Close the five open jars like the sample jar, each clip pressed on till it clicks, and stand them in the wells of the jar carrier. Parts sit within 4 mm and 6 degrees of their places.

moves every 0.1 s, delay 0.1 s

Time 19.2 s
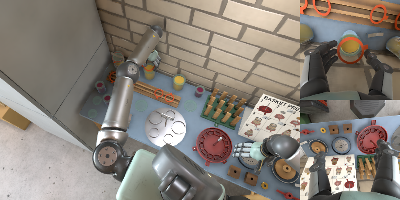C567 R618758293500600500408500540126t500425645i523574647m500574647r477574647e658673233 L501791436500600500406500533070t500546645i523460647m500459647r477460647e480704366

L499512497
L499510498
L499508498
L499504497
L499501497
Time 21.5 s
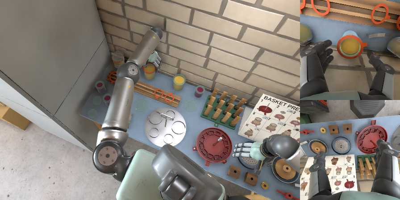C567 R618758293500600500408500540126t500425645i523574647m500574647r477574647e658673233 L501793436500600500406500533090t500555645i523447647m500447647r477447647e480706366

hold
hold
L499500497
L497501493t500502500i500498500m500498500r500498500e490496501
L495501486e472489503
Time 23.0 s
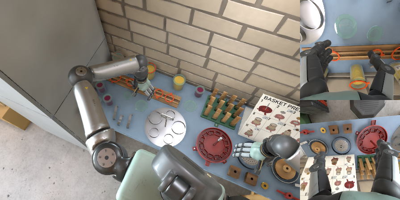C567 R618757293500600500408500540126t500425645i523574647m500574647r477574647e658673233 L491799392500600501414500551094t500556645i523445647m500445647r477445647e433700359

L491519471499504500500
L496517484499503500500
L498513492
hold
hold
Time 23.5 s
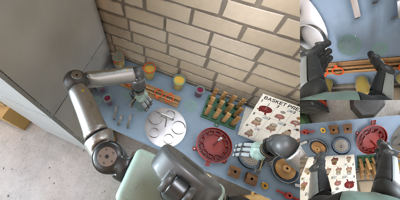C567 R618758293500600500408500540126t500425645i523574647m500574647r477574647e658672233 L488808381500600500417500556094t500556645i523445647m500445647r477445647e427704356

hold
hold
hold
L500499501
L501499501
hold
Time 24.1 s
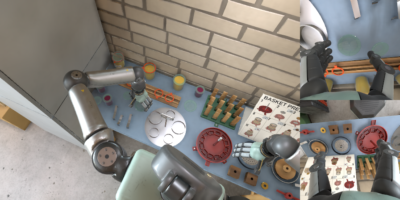C567 R618758293500600500408500540126t500425645i523574647m500574647r477574647e658672233 L488808381500600500417500556094t500556645i523445647m500445647r477445647e427704356

hold
L499499499
L499500499
L501506499501504500500
L503514498501509500500
L502520498500507500500
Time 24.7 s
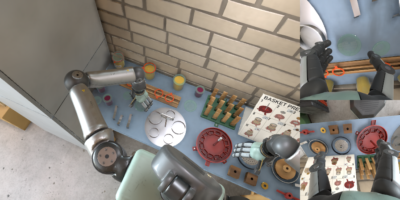C567 R618758293500600500408500540126t500425645i523574647m500574647r477574647e658672233 L488810382500600500420500559094t500556645i523445647m500445647r477445647e427705357

L500521499
L500517500
L499511499
L500505499
L500501498
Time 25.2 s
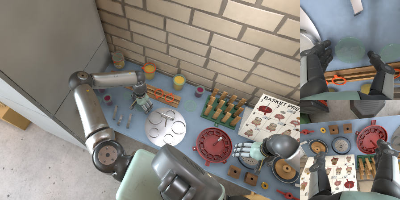C567 R618758293500600500408500540126t500425645i523574647m500574647r477574647e658672233 L489819382500600500422500563094t500556645i523445647m500445647r477445647e430709358

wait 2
Lt500497500i500501500m500501500
Lt500494500i500504500m500504500r500504500
Lt500491500i500508500m500508500r500507500
Lt500489500i500510500m500511500r500510500
Li500511500m500512500r500511500
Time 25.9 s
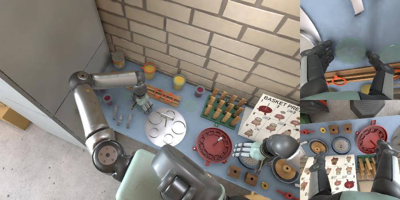C567 R618758293500600500408500540126t500425645i523574647m500574647r477574647e658672233 L489819381500600500422500563083t500551645i523450647m500450647r477450647e430709358

Lt500504500i500512500m500512500r500511500
Lt500504500i500499500m500501500r500499500
Lt500496500i500499500m500503500r500499500
Lt500485500i500501500m500503500r500501500
Lt500484499i500505499m500507499r500505499
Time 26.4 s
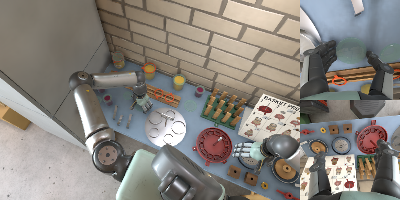C567 R618758293500600500408500540126t500425645i523574647m500574647r477574647e658672233 L489819381500600500422500563077t500550645i523457647m500456647r477456647e430709358

Lt500483499i500510499m500513499r500510499
Lt500484498i500510499m500518498r500509499
Li500510499m500519498
hold
Lt500483498
L499492500i500508499m500516498r500506499
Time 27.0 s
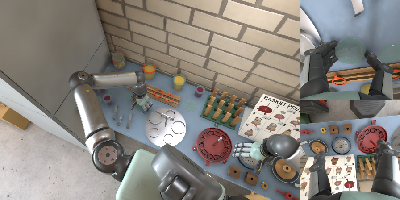C567 R618758293500600500408500540126t500425645i523574647m500574647r477574647e658672233 L489819381500600500422500563074t500547645i523461646m500456646r477461646e430709358

L499484500
L501474502e498485500
L502465506
L505461518500499500500
L508462530500498500500
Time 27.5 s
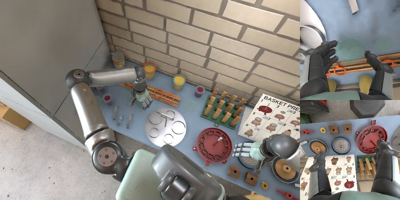C567 R618758293500600500408500540126t500425645i523574647m500574647r477574647e658673233 L489807384500600500422500563074t500547645i523461646m500456646r477461646e429704357

L510469541500498500500
L512477547500498500500
L513483549500498500500
L513486550500497500500e542492512
L513488550501497500500
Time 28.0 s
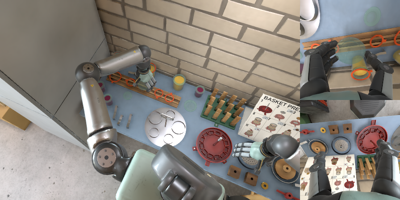C567 R618758293500600500408500540126t500425645i523574647m500574647r477574647e658673233 L495794408500600499420501559074t500547645i523461646m500456646r477462646e440698362

L512488550501498501500
L511490545501498501500
L509491539
L506493529501499500500
L504494520
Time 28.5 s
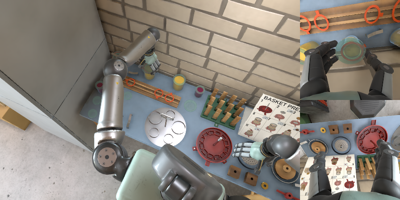C567 R618758293500600500408500540126t500425645i523574647m500574647r477574647e658673233 L500789432500600499418500557074t500547645i523461646m500456646r477462646e467699367

L502496509
L500497502
hold
hold
hold
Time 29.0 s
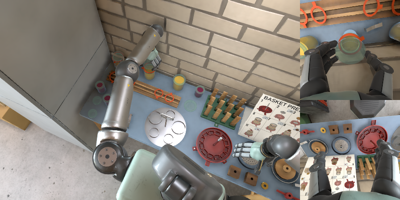C567 R618758293500600500408500540126t500425645i523574647m500574647r477574647e658673233 L501788437500600500417500556074t500547645i523461646m500456646r477462646e479702366

hold
L499499497
L498499496
hold
hold
hold
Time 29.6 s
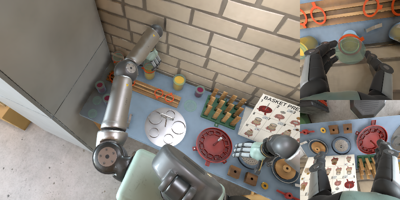C567 R618758293500600500408500540126t500425645i523574647m500574647r477574647e658673233 L501788436500600500417500556074t500547645i523461646m500456646r477462646e478701367

hold
L500504497
L500509497
L500513498
L499514498
L499513498
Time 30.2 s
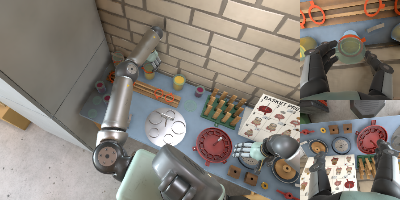C567 R618758293500600500408500540126t500425645i523574647m500574647r477574647e658673233 L501792436500600500417500556074t500547645i523461646m500456646r477462646e479704367

L499511497
L499508497
L498505498
hold
L498500499
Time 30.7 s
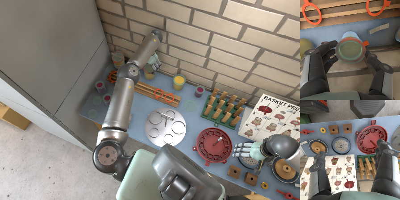C567 R618758293500600500408500540126t500425645i523574647m500574647r477574647e658673233 L501798436500600500417500556073t500547645i523461646m500456646r477462646e480708366

hold
L497500498
L496500497
L497500496
L499500495
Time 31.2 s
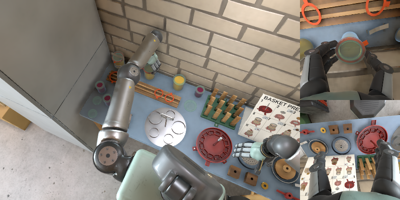C567 R618758293500600500408500540126t500425645i523574647m500574647r477574647e658673233 L501798436500600500417500556074t500547645i523461646m500456646r477461646e480708366

L500500495
L501500496
L502500498
L501500499
L500499499
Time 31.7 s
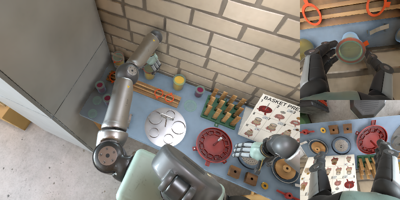C567 R618758293500600500408500540126t500425645i523574647m500574647r477574647e658673233 L501798436500600500417500556074t500548645i523461646m500456646r477462646e479707367

hold
L498500498
hold
hold
Lt500491500i500503500m500508500r500502500
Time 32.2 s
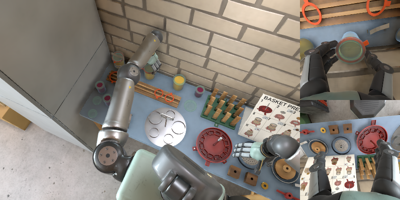C567 R618758293500600500408500540126t500425645i523574647m500574647r477574647e658673233 L502798436500600500417500556076t500549645i523461646m500455646r477461646e480708366

Lt500501500i500501500m500501500r500501500
Li500499500m500499500r500499500
hold
Lt500501500i500499500m500499500r500499500
Li500499500m500499500r500498500
Lt500505500i500494500m500495500r500494500
Lt500508500i500486500m500491500r500486500
hold
Lt500504500i500491500m500496500
Lt500501500i500497500r500497500
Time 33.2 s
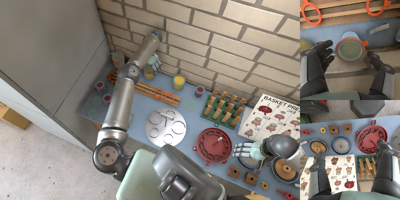C567 R618758293500600500408500540126t500425645i523574647m500574647r477574647e658673233 L501798436500600500417500556091t500555645i523449647m500447646r477449646e480708366

Lt500499500
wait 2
L498495497
L498488497
L495486490500501500500
L490487477500504500500
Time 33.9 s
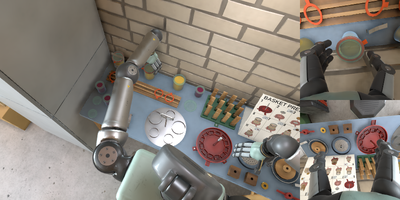C567 R618758293500600500408500540126t500425645i523574647m500574647r477574647e658673233 L501795436500600500417500556091t500555645i523446647m500446646r477446646e479706367

L485491464500509500500
L481495455500514499500
L481500451500517499500e444490491
L482503451499518500500
L484504454499519500500
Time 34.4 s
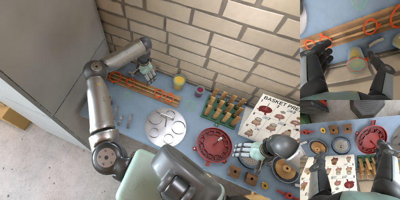C567 R617757293500600500408500540126t500425645i523574647m500574647r477574647e658673233 L493793415500600501432499573092t500555645i523446647m500446646r477446646e448698364

L485504458499519500500
L484504459499519500500
L484503461499519500500
L484503461499519500500
L485503461499519500500e475499487
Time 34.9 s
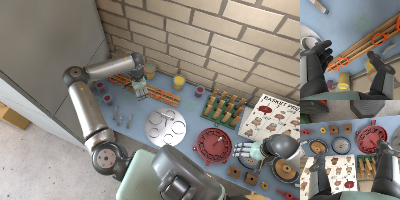C567 R618758293500600500408500540126t500425645i523574647m500574647r477574647e658673233 L486795395500600501459499591092t500555645i523446647m500446646r477446646e428698357

L485504461499518500500
L484504459499518500500
L483505457499518500500
L482507454500519500500
L482510455500517500500
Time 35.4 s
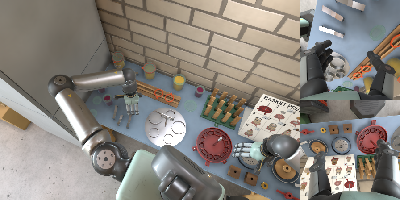C567 R618758293500600500408500540126t500425645i523574647m500574647r477574647e658673233 L477798371500600500496500600092t500555645i523446647m500446646r477446646e415700348

L485513462499513500500e482507486
L489516473499509500500e491505492
L494516485500506500500
L497512493500504500500
L499505497
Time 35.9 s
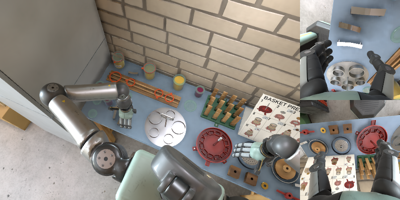C567 R618758293500600500408500540126t500425645i523574647m500574647r477574647e658673233 L472806356500600500516500599092t500555645i523446647m500446646r477446646e407704341

hold
hold
L500499499
hold
hold
L501499501
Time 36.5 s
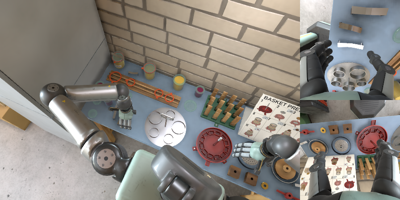C567 R618758293500600500408500540126t500425645i523574647m500574647r477574647e658673233 L472807355500600500517500599092t500555645i523446647m500446646r477446646e407704341

L501499501
hold
hold
L499508499500502500500t500503500i500498500m500498500r500498500
L499516500500504500500t500504500i500496500m500496500r500496500
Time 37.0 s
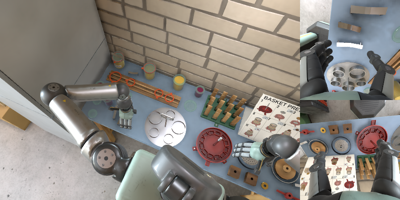C567 R618758293500600500408500540126t500425645i523574647m500574647r477574647e658673233 L472806356500600500517500599092t500555645i523446647m500446646r477446646e407704341

L499520500t500504500r500496500
L500520499
L500516499
L499510499e500508500
L499505499
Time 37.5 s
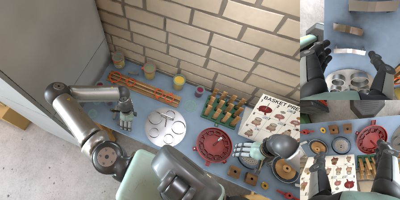C567 R618758293500600500408500540126t500425645i523574647m500574647r477574647e658673233 L472816356500600500520500598099t500559645i523443647m500443646r477443646e410707344

hold
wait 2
Lt500494500i500504500m500504500r500504500
Lt500492500i500507500m500508500r500508500
Lt500493500i500510500m500511500r500511500
Lt500494500i500505500m500506500r500506500
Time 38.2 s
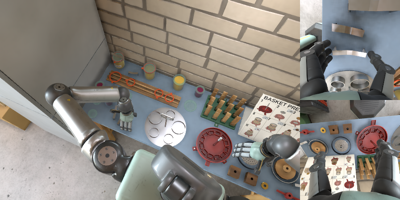C567 R618758293500600500408500540126t500425645i523574647m500574647r477574647e658672233 L472818356500600500520500598095t500557645i523444647m500444646r477444646e409709343

L500499499t500494500i500505500m500506500r500505500
Lt500502500i500501500m500502500r500501500
Lt500498500i500503500m500504500r500503500
Lt500494500i500504500m500506500r500504500
Lt500492500
